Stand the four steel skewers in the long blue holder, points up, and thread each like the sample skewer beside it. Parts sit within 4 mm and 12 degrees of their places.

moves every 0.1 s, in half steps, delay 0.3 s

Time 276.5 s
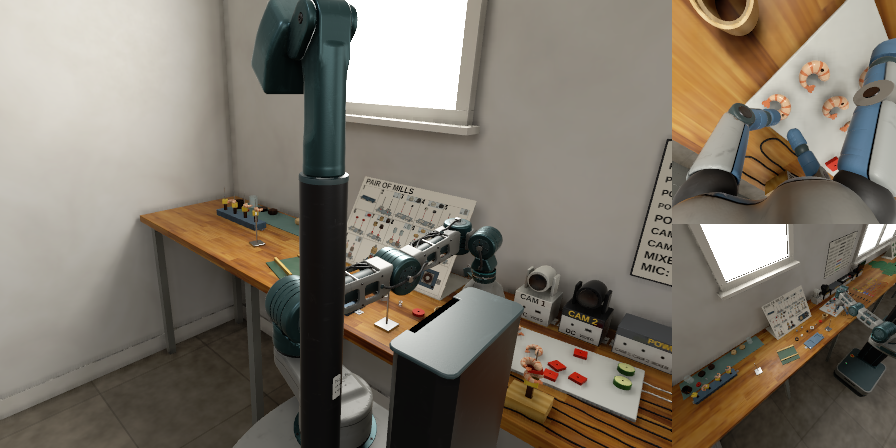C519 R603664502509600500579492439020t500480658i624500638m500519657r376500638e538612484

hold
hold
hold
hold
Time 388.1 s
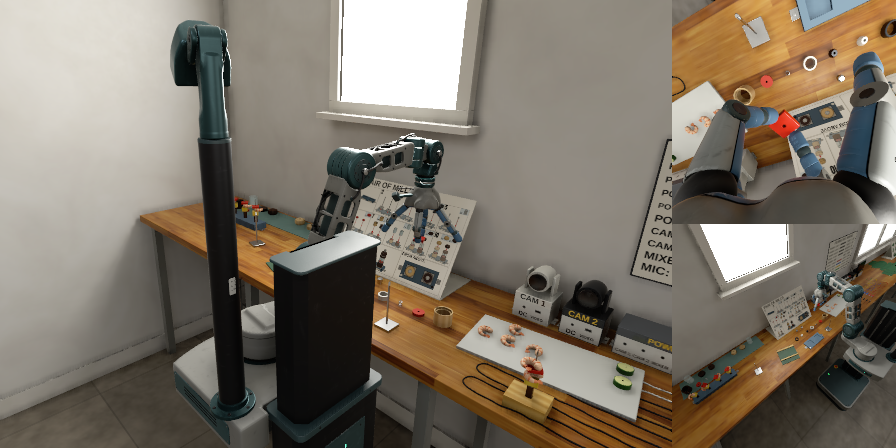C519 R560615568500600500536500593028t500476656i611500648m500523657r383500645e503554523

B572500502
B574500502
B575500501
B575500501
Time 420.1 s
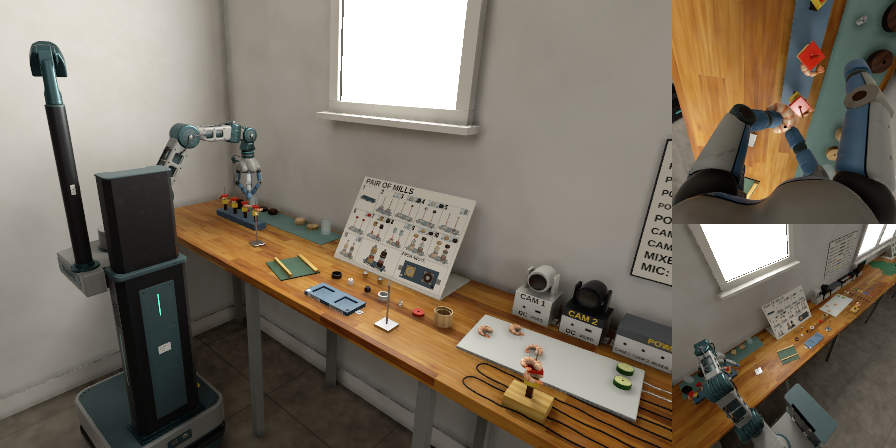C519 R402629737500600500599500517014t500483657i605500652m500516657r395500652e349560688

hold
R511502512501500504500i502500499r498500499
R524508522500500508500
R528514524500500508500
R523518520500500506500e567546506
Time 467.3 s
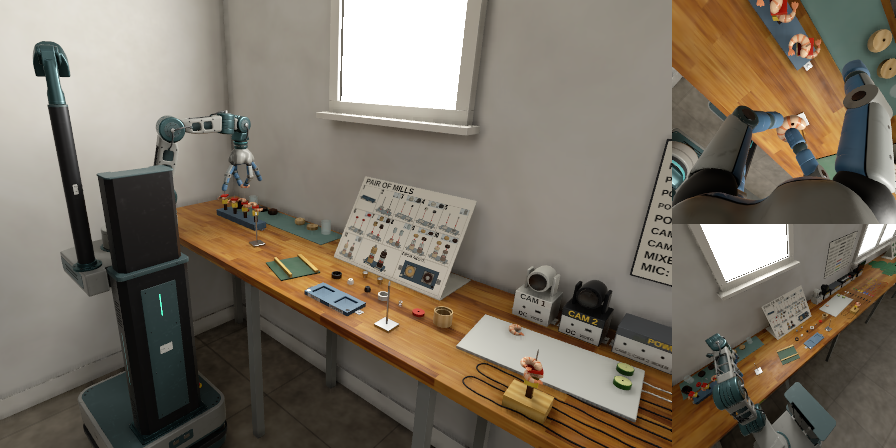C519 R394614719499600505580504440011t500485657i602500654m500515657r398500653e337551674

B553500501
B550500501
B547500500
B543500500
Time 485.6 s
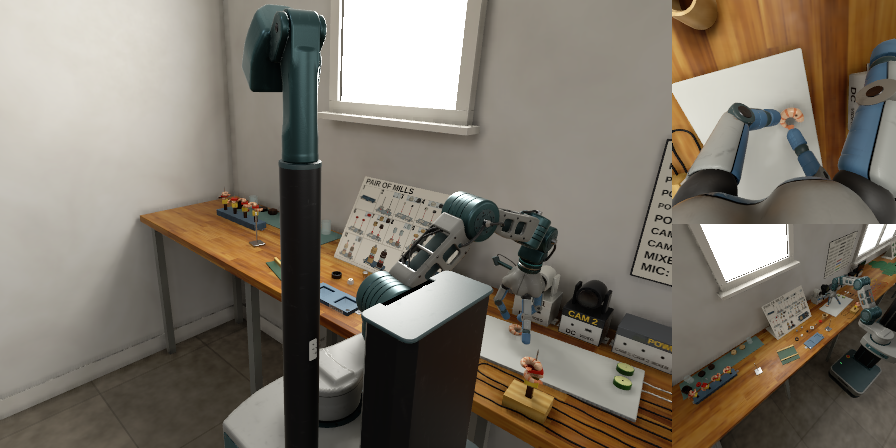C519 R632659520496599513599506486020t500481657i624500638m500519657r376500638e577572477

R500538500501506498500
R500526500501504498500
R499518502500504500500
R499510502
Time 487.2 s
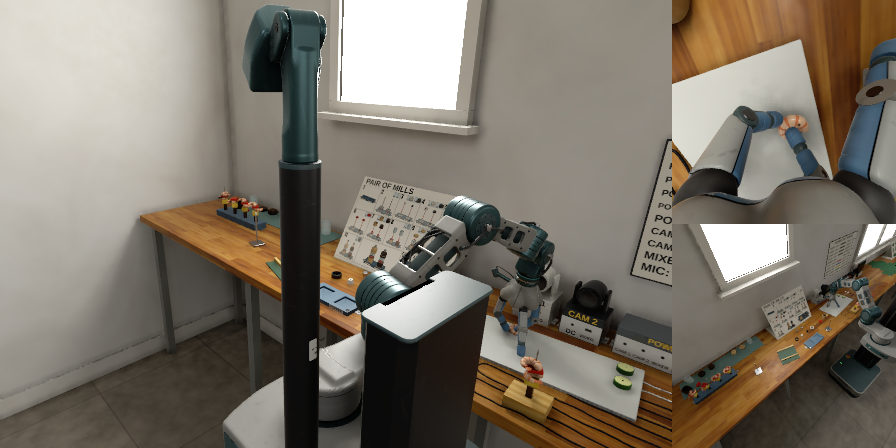C519 R633669520497599513598505480012t500485657i623500639m500516657r376500638e578575479

Ri493500505r507500505
Ri493500505r507500505
Ri493500505r507500505
Ri493500504r507500504
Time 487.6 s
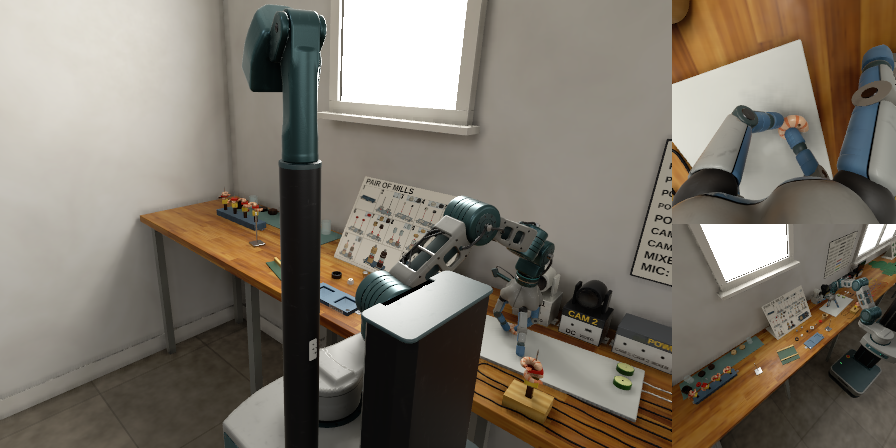C519 R633669520497599513598505480010t500486656i615500645m500515656r385500645e578575479

Ri493500504r507500504
R500498500i494500504r506500504
R500490500494500498500
R497476501487498496500
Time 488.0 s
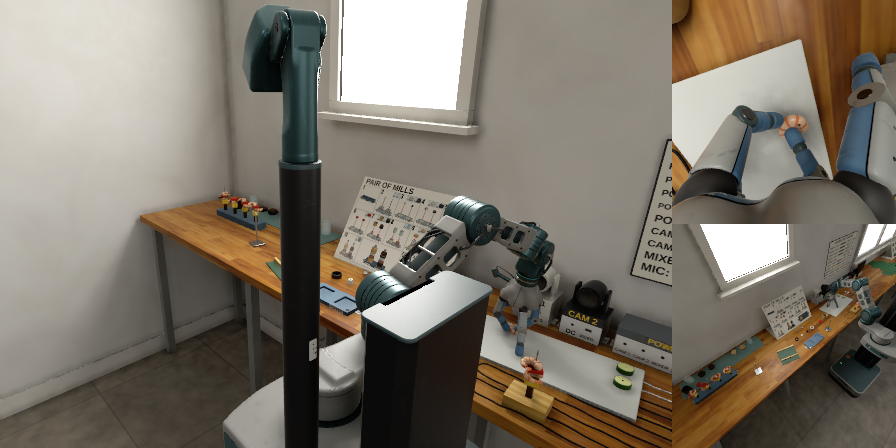C519 R633669520497599513598505480010t500486656i608500650m500515657r391500649e578575479

R487456500483492495500i498500501r504500502
R475440492482486497500
R460428481490476499500
R446420477498468499500e449442469
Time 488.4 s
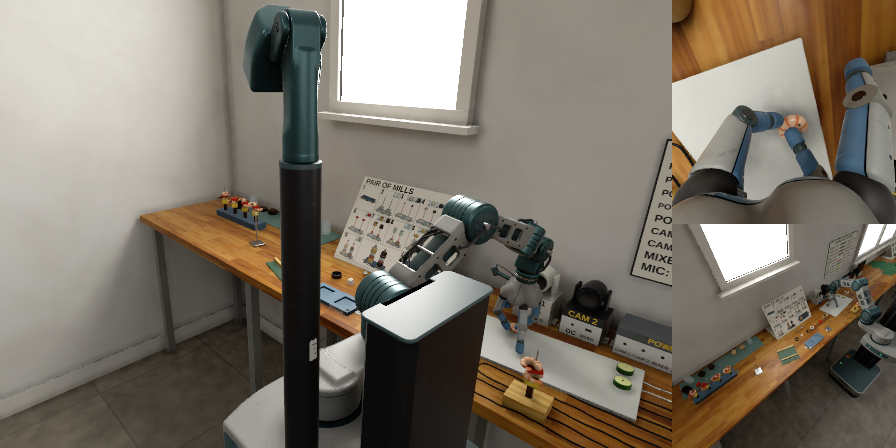C519 R632666520499600507598503481010t500486656i603500653m500515657r395500652e575573481

R439416473502464501500e444440457
R439416473501462503500e444448457
R439418473501462503500
R439418475501462503500
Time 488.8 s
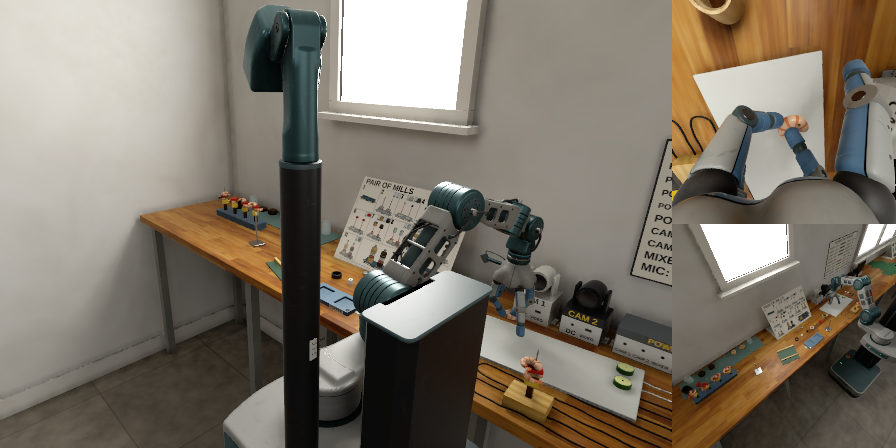C519 R624651516500600502600500500010t500486656i602500654m500515657r398500653e564562477

R438418472501464504500
R439420473501464504500
R445428474501466504500
R453434477501470504500
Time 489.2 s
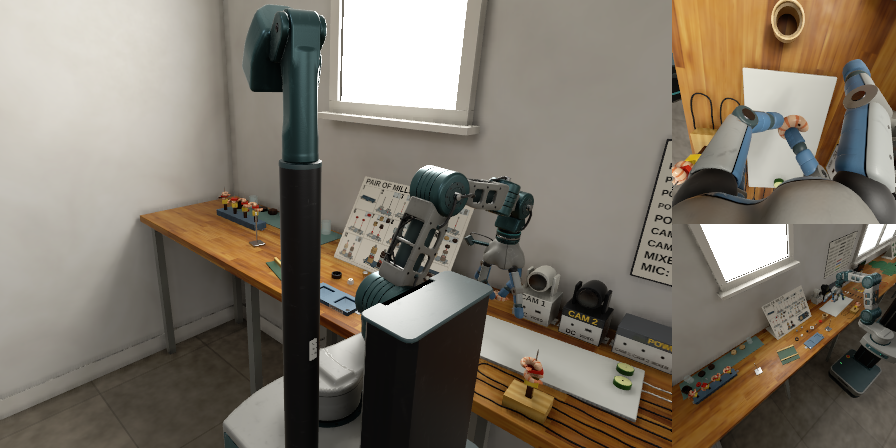C519 R609632510498600504596500530010t500486656i602500654m500515657r398500653e552553468

R462448482501476504500
R471460487501482504500
R480474490499488502500
R488484492499492502500
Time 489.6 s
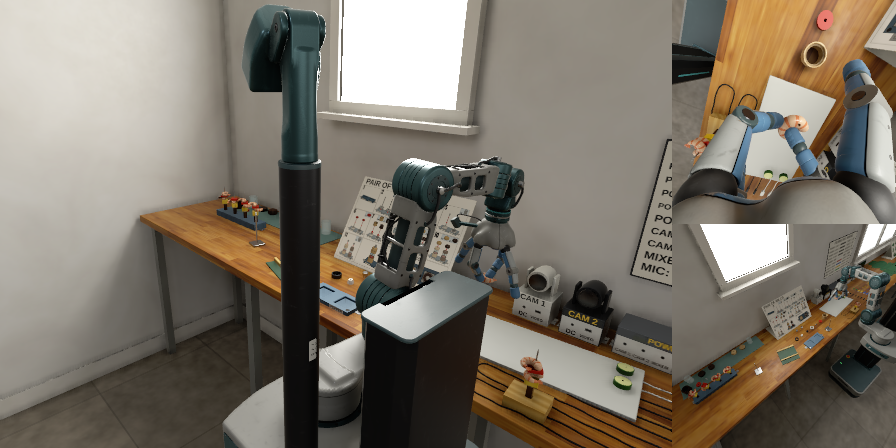C519 R599618506496600504587501550010t500486656i602500654m500515657r398500653e544550462

R493494496
hold
hold
R498502499
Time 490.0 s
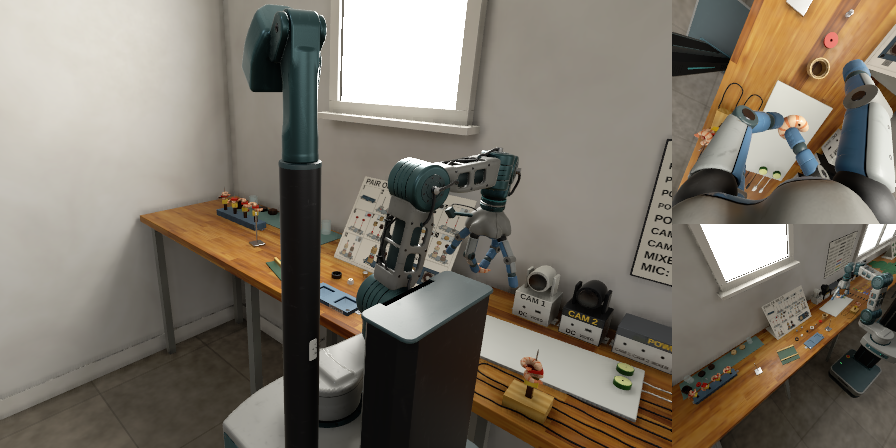C519 R596613505495600504583502555010t500486656i602500654m500515657r398500653e544550461

hold
hold
hold
B502500500
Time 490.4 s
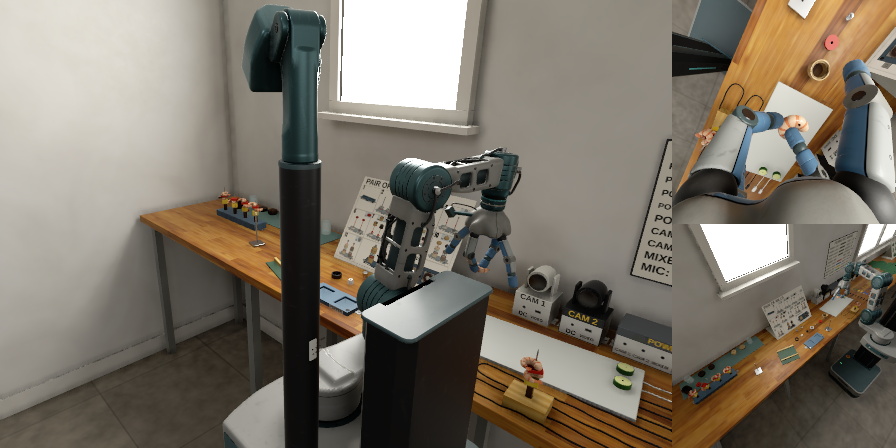C519 R596614504495600504583502555010t500486656i602500654m500515657r398500653e544550461

B505500500
B509500500
B513500500
B517500500
B521500501
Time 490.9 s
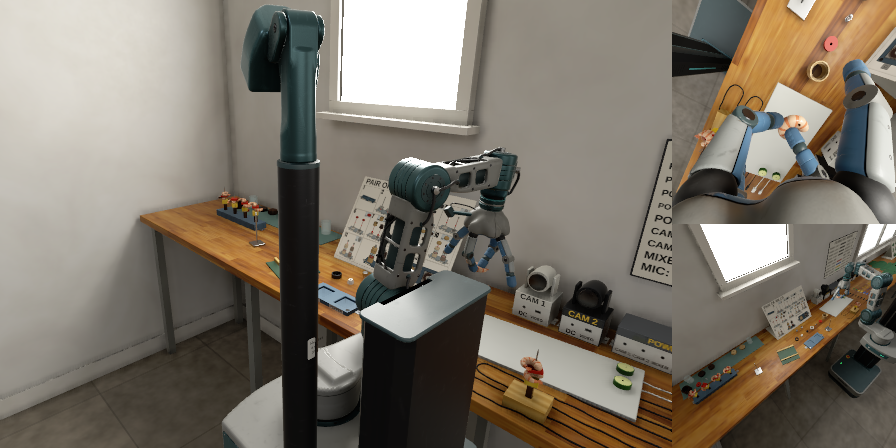C519 R595614506494600504583503555010t500486656i602500654m500515657r398500653e543550462

B525500501
B529500501
B532500501
B535500502
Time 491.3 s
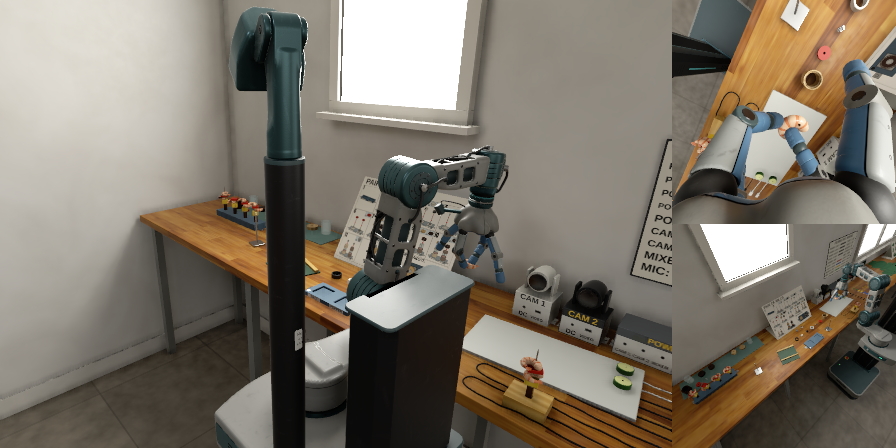C519 R588614512494600504583503555010t500486656i602500654m500515657r398500653e536550469

B539500502
B543500502
B546500501
B548500501
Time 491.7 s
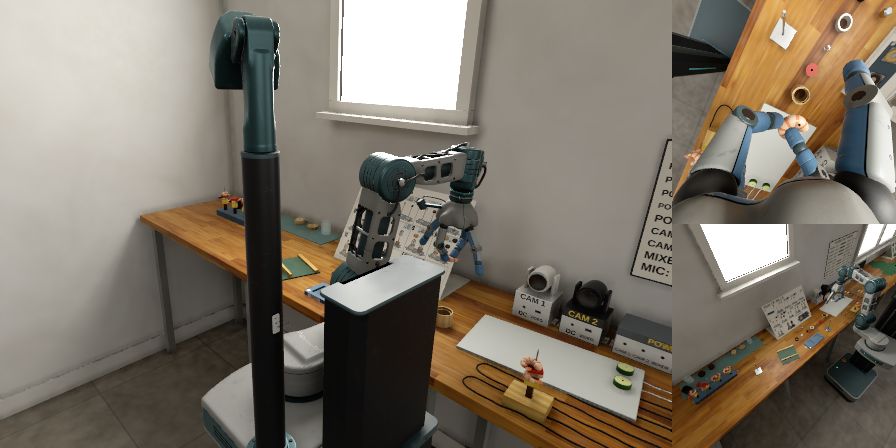C519 R578614524494600504583503555010t500486656i602500654m500515657r398500653e526550480

B551500502
B554500502
B557500502
B560500502
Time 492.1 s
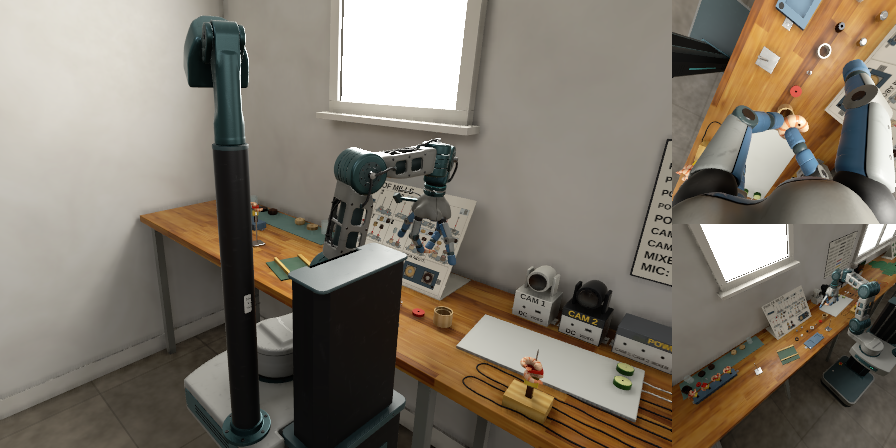C519 R561614542494600504583503556010t500486656i602500654m500515657r398500653e511550495

B562500502
B564500502
B566500502
B568500502
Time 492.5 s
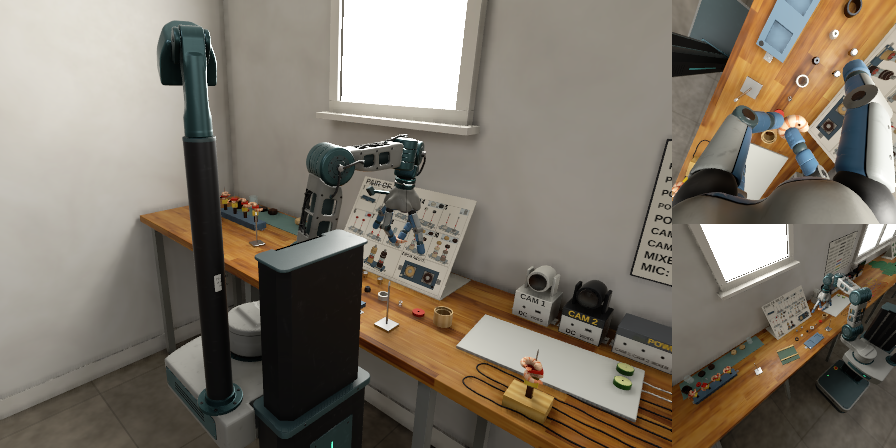C519 R542614561494600504583503556010t500486656i602500654m500515657r398500653e493550514

B570500502
B571500503
B573500503
B574500503
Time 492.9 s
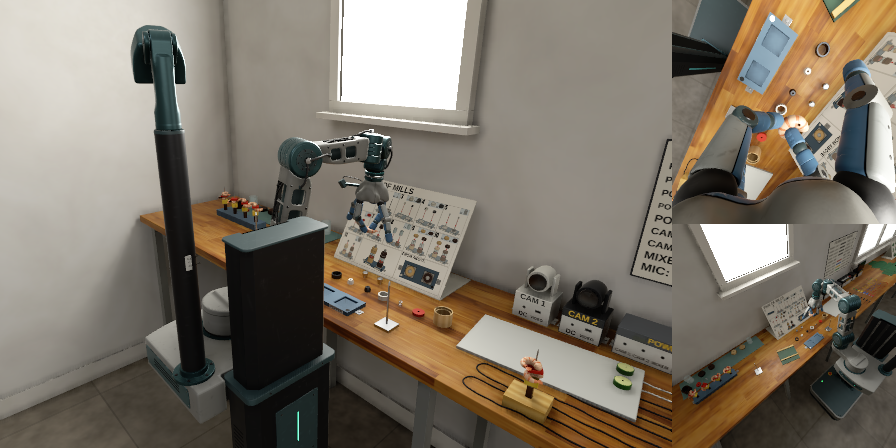C519 R523614580494600504582503557010t500486656i602500654m500515657r398500653e472550536

B574500502
B575500502
B576500503
B576501503
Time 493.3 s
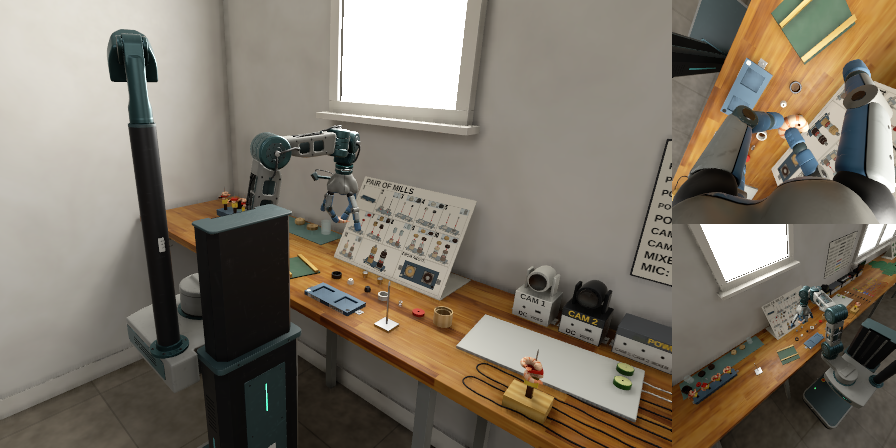C519 R500614604494600504582503557010t500486656i602500654m500515657r398500653e450550559

B576501503
B576500501
B575500500
B575500501
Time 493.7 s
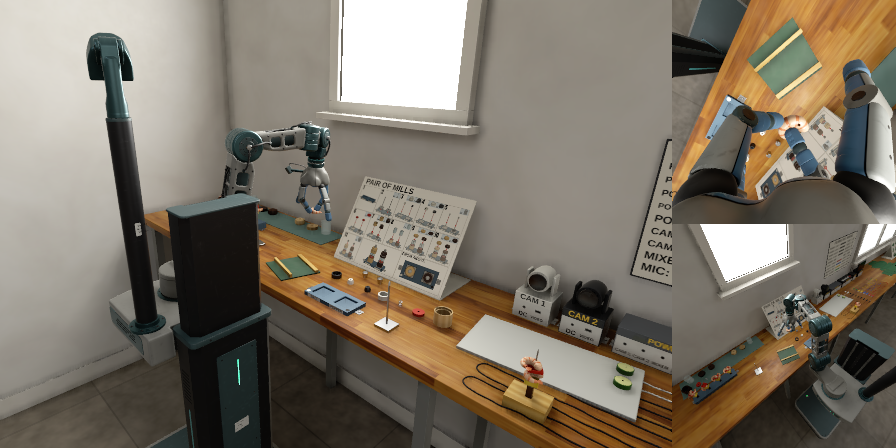C519 R476614628494600504581503558010t500486656i602500654m500515657r398500653e426550583

B575500502
B574500502
B572500503
B570500503
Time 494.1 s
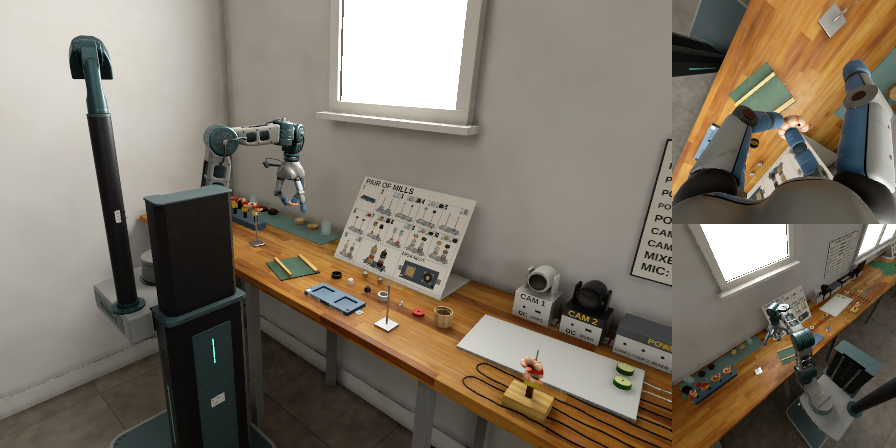C519 R452614651494600504581503558010t500486656i602500654m500515657r398500653e402550606

B569500503
B568500503
B566500502
B564500502
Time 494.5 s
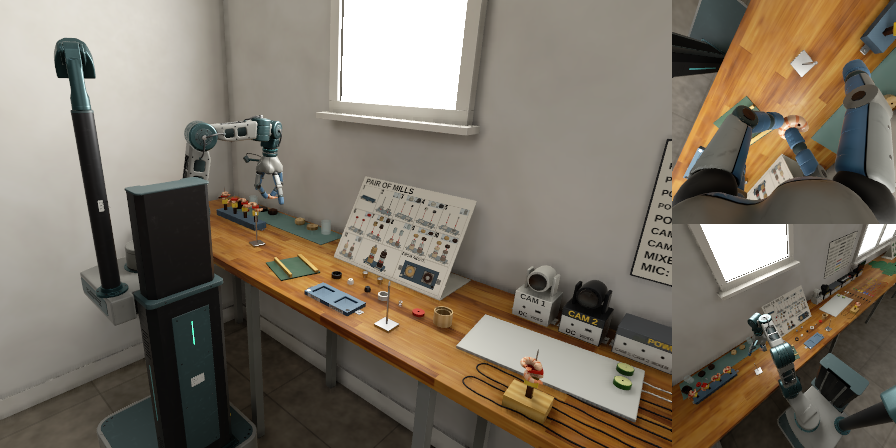C519 R427614676494600504581503559010t500486656i602500654m500515657r398500653e380550628

B562500502
B559500502
B557500502
B554500502
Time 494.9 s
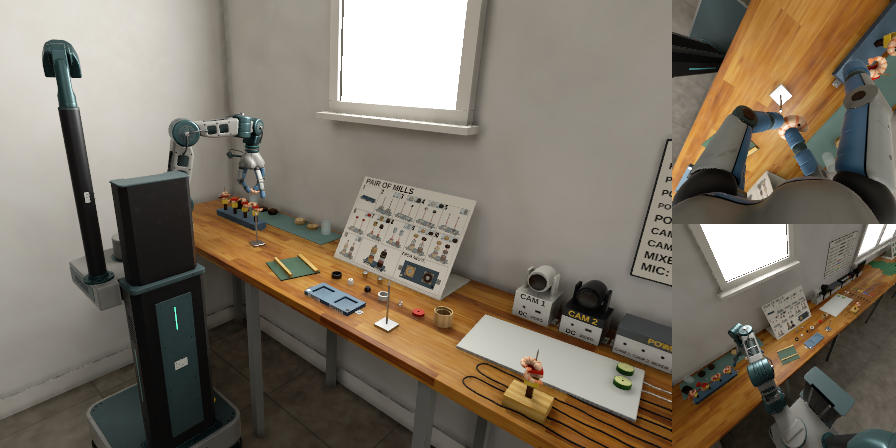C519 R409614694494600503580503559010t500486656i602500654m500515657r398500653e359550647

B551500502
B548500501
B546500501
B542500501
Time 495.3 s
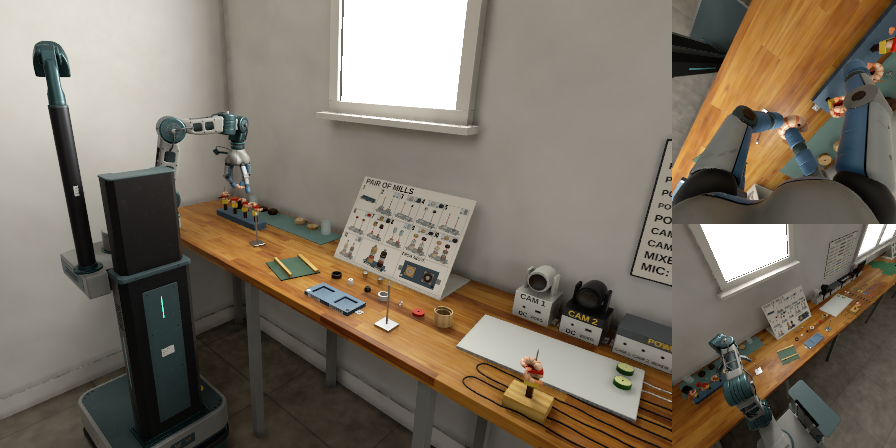C519 R391614711494600503580503560010t500486656i602500654m500515657r398500653e342550664

Rt500503499m500493496 B538500501
B535500501
B532500501
B528500501
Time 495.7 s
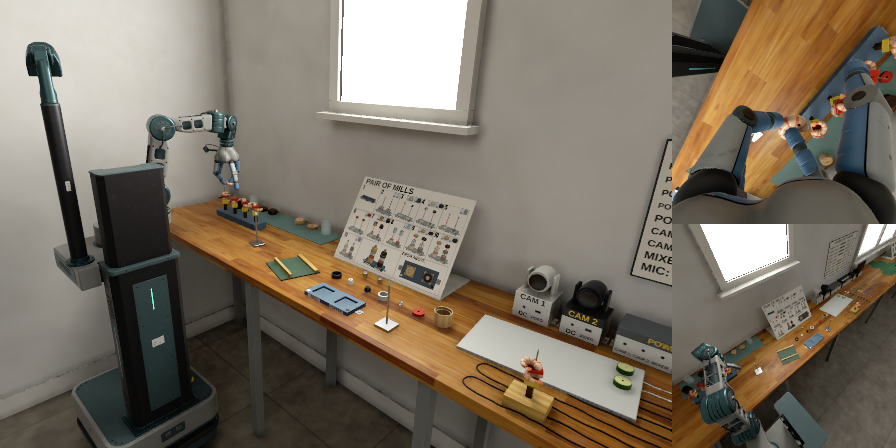C519 R377614724494600503580503560010t500486656i602500654m500514657r398500653e328550677

B524500501
B521500501
B517500501
B513500500
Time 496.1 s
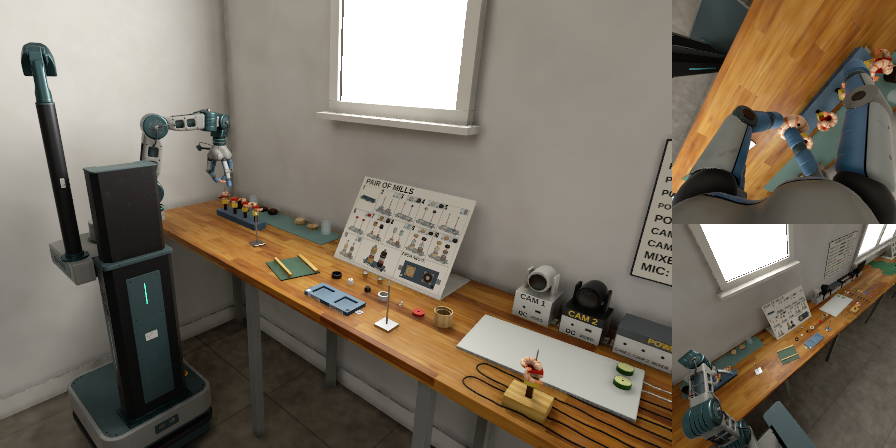C519 R367614733494600503580503560009t500485657i602500654m500514656r398500653e319550686

B509500500
B505500499
hold
hold
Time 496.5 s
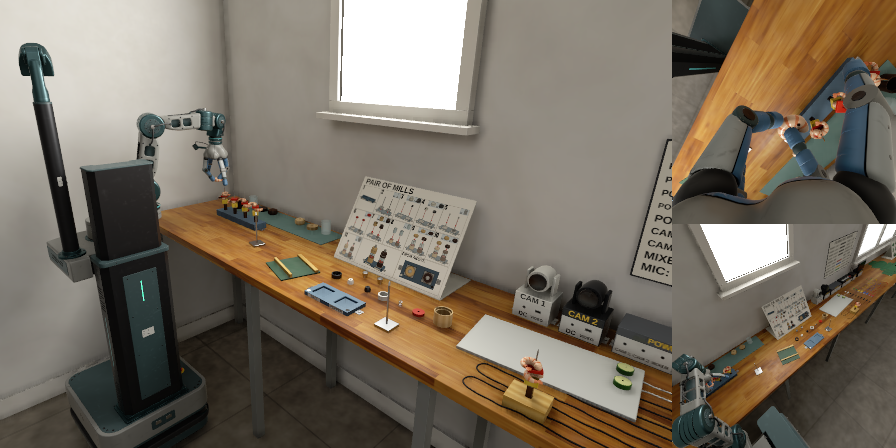C519 R363614737494600503580503561009t500485657i602500654m500514656r398500653e314550690

hold
hold
R503504509497500495500t500504498m500494498
R509508519495498490500
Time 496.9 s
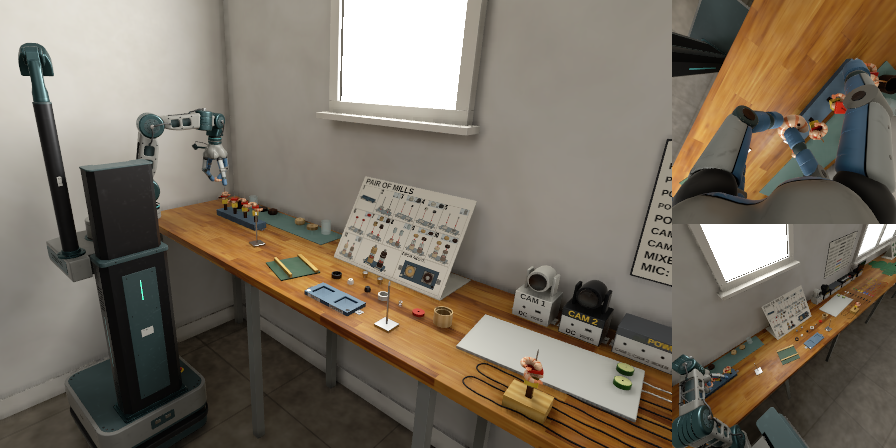C519 R363614737494600503580503560009t500485657i602500654m500514656r398500653e314550690

R509508526495492490500
R516512534496480492500
R525520546499468496500
R527524555499462497500
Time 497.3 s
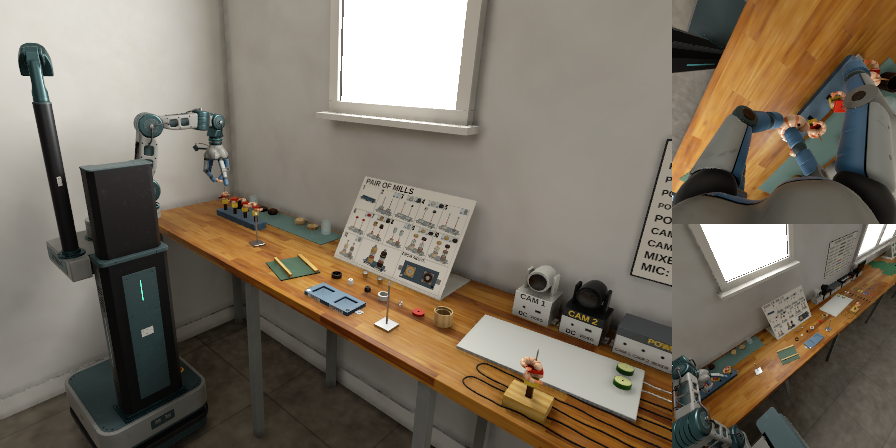C519 R364615740498600501578501562010t500486657i602500654m500514657r398500653e312550692

R528524557500460500500
R527524555500460500500
R528524553501460498500
R527524555503460499500
